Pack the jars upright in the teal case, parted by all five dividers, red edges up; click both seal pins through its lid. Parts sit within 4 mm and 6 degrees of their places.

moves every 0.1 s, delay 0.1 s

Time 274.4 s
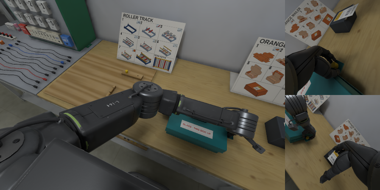C551 R629585258500600500516500599081t513490603i518589604m503590605r489590602l476588586e605523166 L597631299499600497419498442028t514481604i520441605m505441605r492466553l482467549e505580307 E523552

L499482500
L504481504501500499500
L510485508502500499500t497501500
L512495509t500499500
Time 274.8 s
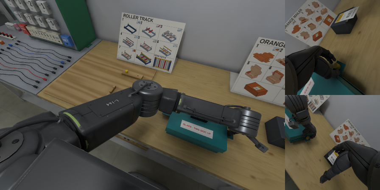C551 R629585258500600500516500599081t513490603i518589604m503590605r489590602l476588586e605523166 L597627299499600498419498442028t512482604i520441605m505441605r492466555l482467550e505578308 E523552

L510502507502500499500t501498500
L506507504
L502508502
L500507501
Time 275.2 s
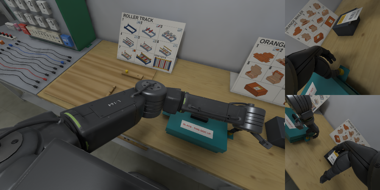C551 R629585258500600500516500599081t513490603i518589604m503590605r489590602l476588586e605523166 L601627302500600499419499442027t512481604i520441605m505441605r492466555l482467550e507577306 E523552

L500508501
L501509501
L501510501t500498501
L500511501
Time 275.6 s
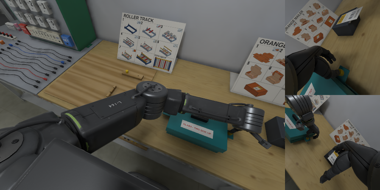C551 R629585258500600500516500599081t513490603i518589604m503590605r489590602l476588586e606523166 L602628303500600499419500442028t512482604i520441605m505441605r492466555l482467550e509578306 E523552

L500513502
L500515502t502496500
L500516503
hold
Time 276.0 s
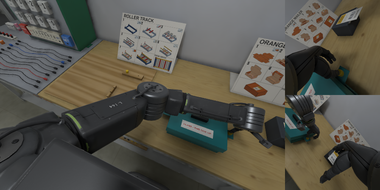C551 R629585258500600500516500599081t513490603i518589604m503590605r489590602l476588586e606523167 L603628303500600499419499442028t511482605i520441605m505441605r492466555l482467550e510578305 E523552

Lt503496501
Lt503495501
Lt504495501
Lt504494500
hold
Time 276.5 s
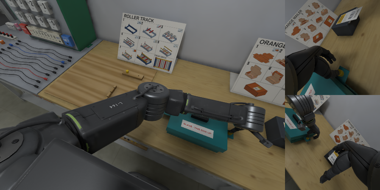C551 R630585258500600500516500599081t513490603i518589604m503590605r489590602l476588586e607523167 L603628303499600498419498442028t511482604i520441605m505441605r492466555l482467550e511577305 E523552

Lt505494500
L499513502t505493500
L499510501
L498508501
L498505500t505493500
L498503500
